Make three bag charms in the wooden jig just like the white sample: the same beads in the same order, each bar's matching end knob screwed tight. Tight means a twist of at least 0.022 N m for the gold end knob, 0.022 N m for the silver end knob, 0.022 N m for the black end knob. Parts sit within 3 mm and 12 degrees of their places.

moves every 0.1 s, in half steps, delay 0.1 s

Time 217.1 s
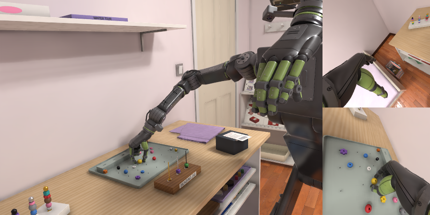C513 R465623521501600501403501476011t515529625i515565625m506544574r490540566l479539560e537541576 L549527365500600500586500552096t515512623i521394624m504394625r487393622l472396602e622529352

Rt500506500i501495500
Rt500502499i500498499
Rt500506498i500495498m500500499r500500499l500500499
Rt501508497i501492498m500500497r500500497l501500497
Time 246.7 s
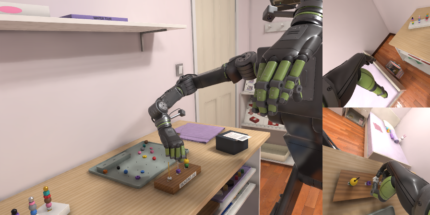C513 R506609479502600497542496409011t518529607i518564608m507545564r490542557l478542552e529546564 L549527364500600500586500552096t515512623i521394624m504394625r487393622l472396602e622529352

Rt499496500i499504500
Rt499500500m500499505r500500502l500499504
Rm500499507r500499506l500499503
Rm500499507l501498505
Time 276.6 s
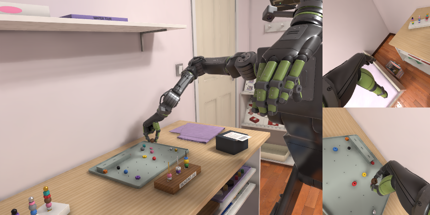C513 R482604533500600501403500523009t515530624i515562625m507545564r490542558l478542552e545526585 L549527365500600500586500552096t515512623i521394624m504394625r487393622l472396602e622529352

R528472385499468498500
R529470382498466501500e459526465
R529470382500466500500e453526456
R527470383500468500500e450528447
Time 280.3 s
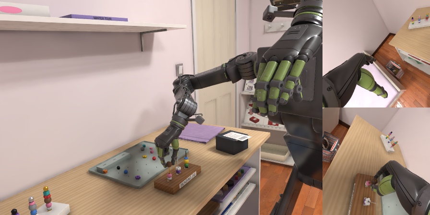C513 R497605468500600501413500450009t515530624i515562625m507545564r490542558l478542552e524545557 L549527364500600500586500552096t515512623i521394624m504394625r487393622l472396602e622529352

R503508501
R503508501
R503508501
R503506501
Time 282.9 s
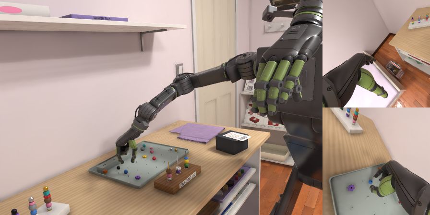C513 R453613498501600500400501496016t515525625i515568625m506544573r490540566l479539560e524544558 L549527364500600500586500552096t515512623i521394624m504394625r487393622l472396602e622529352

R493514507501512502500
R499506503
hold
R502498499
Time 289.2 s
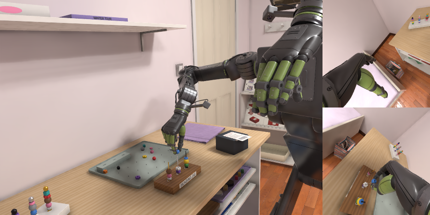C513 R507597479501600500432501427005t515533625i516560626m506545564r490542557l478541552e533535573 L549527364500600500586500552096t515512623i521394624m504394625r487393622l472396602e622529352

R503510501
R503510501
R503508501
R503508501
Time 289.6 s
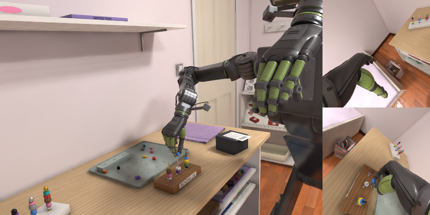C513 R507599480501600500432501427005t515533625i516560626m506545564r490542557l478541552e533536573 L549527364500600500586500552096t515512623i521394624m504394625r487393622l472396602e622529352

R503508501
R503508501
R503508501
R502510499
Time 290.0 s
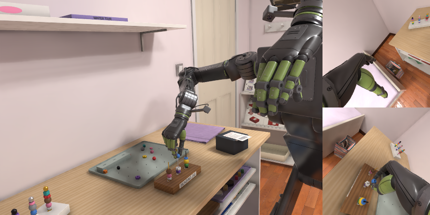C513 R507602480501600500432501427005t515533625i516560626m506545564r490542557l478541552e533537572 L549527364500600500586500552096t515512623i521394624m504394625r487393622l472396602e622529352

R502508499
R502508499
R503508501
R501508502
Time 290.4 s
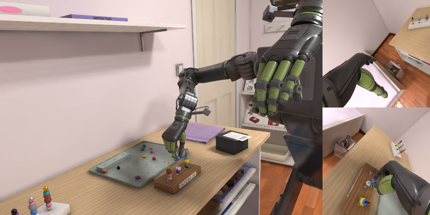C513 R507604479501600500432501427005t515533625i516560626m506545564r490542557l478541552e532538572 L549527364500600500586500552096t515512623i521394624m504394625r487393622l472396602e622529352

R501508502
R503508501
R503508501
R502508499
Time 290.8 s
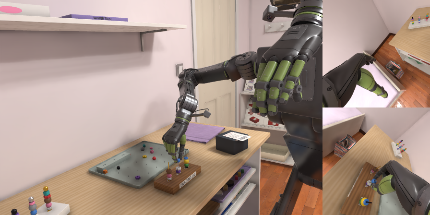C513 R507606480501600500432501427005t515533625i516560626m506545564r490542557l478541552e532539572 L549527364500600500586500552096t515512623i521394624m504394625r487393622l472396602e622529352

R500506500
hold
R503500501
hold
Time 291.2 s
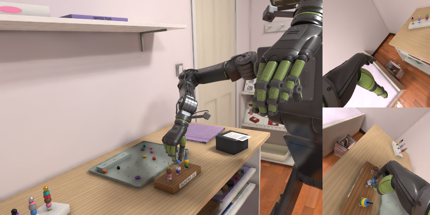C513 R507607480501600500432501427005t515533625i516560626m506545564r490542557l478541552e532539572 L549527364500600500586500552096t515512623i521394624m504394625r487393622l472396602e622529352

hold
R503496501t501504499i500495498
R503494501t501500500i500499500
R500490500t500498500i500502500
R500484500t500496500i500504500
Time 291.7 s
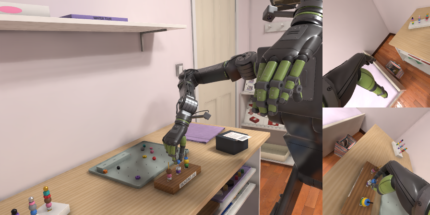C513 R507607480501600500432501427006t516531625i516561626m506545565r490542557l478541552e532539572 L549527364500600500586500552096t515512623i521394624m504394625r487393622l472396602e622529352

R503470501t500491499i500510499m500500502r500500502l500500502
R500458504t499493500m500499505l500500503
R488458526501506502500i499505500m500500504r500499506l500499503
R475468554500514500500t500499500m500500506r500500504l501498503
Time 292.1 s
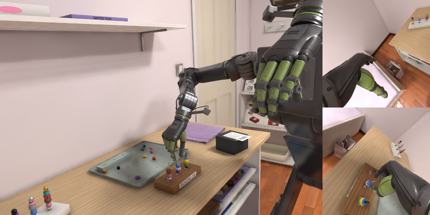C513 R506600480500600500432500427018t515524625i516570625m506544568r490542559l478541554e534536574 L549527364500600500586500552096t515512623i521394624m504394625r487393622l472396602e622529352

R461486584500522500500t500501500m500500505r500500504l501498503
R450502603500526500500m500500502r500500502l501499503
R447512610500528500500m500500502r500500502
R447516610500530500500l500500502
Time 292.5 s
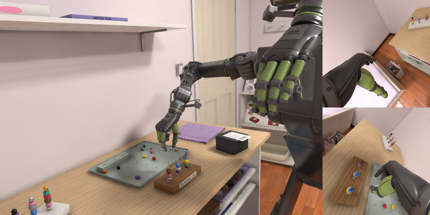C513 R497598499500600500420500440018t515524625i515570626m506544572r490541564l479539558e543527584 L549527365500600500586500552096t515512623i521394624m504394625r487393622l472396602e622529352

R447520610500530500500r500499501
R448520609500528500500m500500501r500499501
R447520610500530500500
R447520607501530502500
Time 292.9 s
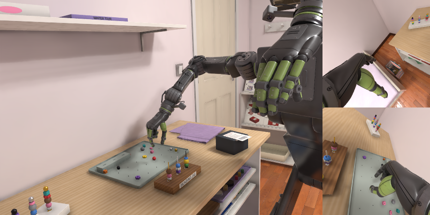C513 R485603522501600500409501458018t515524625i515570626m507544574r490541565l478538559e549522588 L549527365500600500586500552096t515512623i521394624m504394625r487393622l472396602e622529352

R448522609501530502500
R449522606501528502500
R456524595500530500500
R462524579500530500500
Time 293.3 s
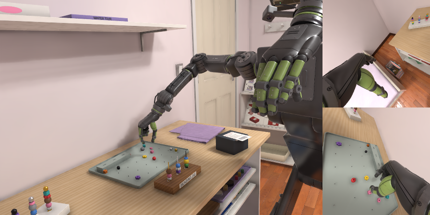C513 R473608546500600500402500479018t515524625i515570626m507544574r490540566l478539559e550521589 L549527365500600500586500552096t515512623i521394624m504394625r487393622l472396602e622529352

R472522560503526501500
R479518544503522501500
R489514524501518502500
R496510512501512502500
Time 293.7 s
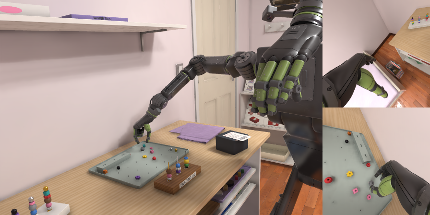C513 R466614558501600500400501498018t515524625i515570626m507544574r490540566l478539559e548524587 L549527365500600500586500552096t515512623i521394624m504394625r487393622l472396602e622529352

R500506504501506502500
R503502501500502500500
hold
hold
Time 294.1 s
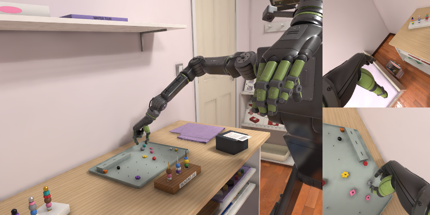C513 R466615559500600500400500502018t515524625i515570626m507544574r490540566l478539559e547525587 L549527365500600500586500552096t515512623i521394624m504394625r487393622l472396602e622529352

R502508499
R502520499
R503528501
R503528501
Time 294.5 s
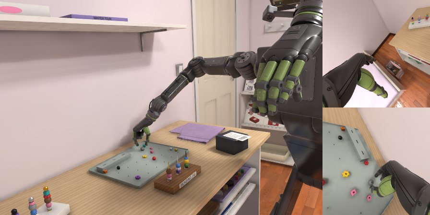C513 R466619559501600501400501502018t515524625i515570626m507544574r490540566l478539559e546526586 L549527365500600500586500552096t515512623i521394624m504394625r487393622l472396602e622529352

R502520499
R502512499
R503506498
hold
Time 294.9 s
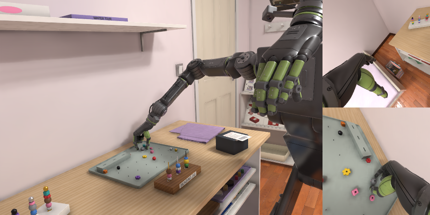C513 R466623559501600500400501502018t515524625i515570626m507544574r490540566l478539559e545528585 L549527365500600500586500552096t515512623i521394624m504394625r487393622l472396602e622529352

hold
hold
Rt500506500i500493500
hold
Rt500506500i501492500
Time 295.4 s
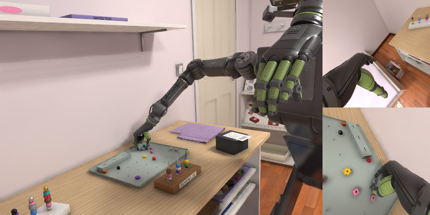C513 R466623559500600500400500502014t515527625i515568626m507544574r490540566l478539559e545528585 L549527365500600500586500552096t515512623i521394624m504394625r487393622l472396602e622529352

Rt500505500i501492500
Rt500505499i501492499
Rt500504499i501493498
Rt500508497i501490496m500500497r500500497l501501498
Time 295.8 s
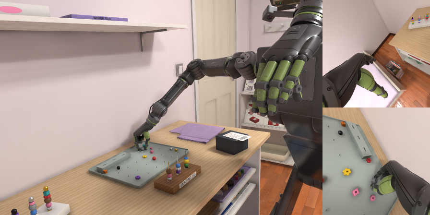C513 R466623559500600500400500502008t515530625i515563627m507544574r490540566l478539559e545528585 L549527365500600500586500552096t515512623i521394624m504394625r487393622l472396602e622529352

Ri501491497
Rt501510498i502491498m500500497r500500497l501501497
Rt501509498i501491498m500500497r500500497
Rm500500497l500500498
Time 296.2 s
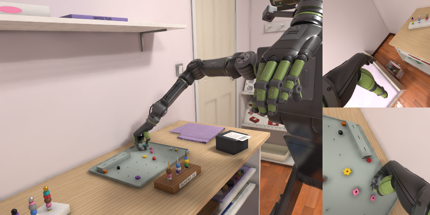C513 R466623559500600501400500502008t515530625i516562626m507544571r490540562l479540557e545528585 L549527365500600500586500552096t515512623i521394624m504394625r487393622l472396602e622529352

R502498499m500500497r500500497l500500498
hold
R502494499m500500497r500501498l500501498
R502488499
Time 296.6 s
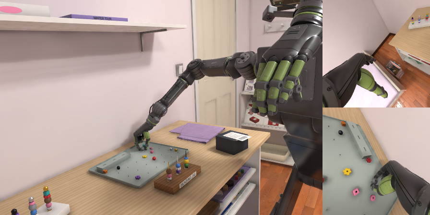C513 R466623559501600501400501502008t515530625i515562626m507544567r490541559l479540554e545528585 L549527365500600500586500552096t515512623i521394624m504394625r487393622l472396602e622529352

R506478494500498500500
R511468484500492500500m500500498r499501499l500501499
R517462468501484502500
R529460448500476500500
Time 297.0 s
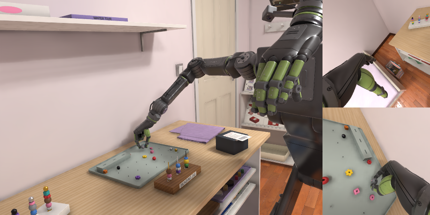C513 R468617555500600501400500496008t515530625i515562626m507544565r490542558l478541553e547525587 L549527365500600500586500552096t515512623i521394624m504394625r487393622l472396602e622529352

R539458428500472500500
R546456412500472500500
R551458401500472500500
R553460397499472498500
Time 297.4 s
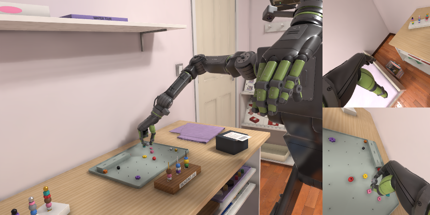C513 R477609537500600501403500475008t515530625i515562626m507544564r490542558l478541553e549522588 L549527365500600500586500552096t515512623i521394624m504394625r487393622l472396602e622529352

R555462396499472498500
R555462396500472500500
R553462397500472500500
R552462396499472498500
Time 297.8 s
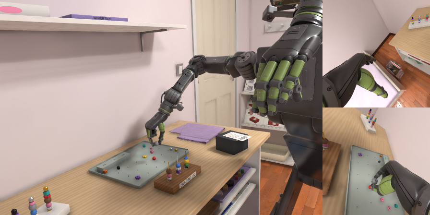C513 R488601515500600501410500456008t515530625i515562626m507544564r490542558l478541553e547524587 L549527365500600500586500552096t515512623i521394624m504394625r487393622l472396602e622529352

R552466396499472498500
R555466396500472500500
R552470403498472501500
R547476413498472501500e462530463
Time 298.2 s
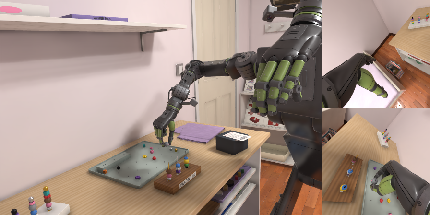C513 R499594493500600501422500438008t515530625i515562626m507544564r490542558l478541553e540531581 L549527364500600500586500552096t515512623i521394624m504394625r487393622l472396602e622529352

R538484429499474498500e465524463
R529492446499476498500e473516472
R520500464500480500500
R514504477500486500500
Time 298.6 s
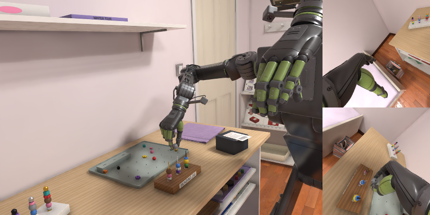C513 R506593481500600500434500425008t515530625i515562626m507544564r490542558l478541553e534535575 L549527364500600500586500552096t515512623i521394624m504394625r487393622l472396602e622529352

R508506490500492500500
R505504497
hold
hold
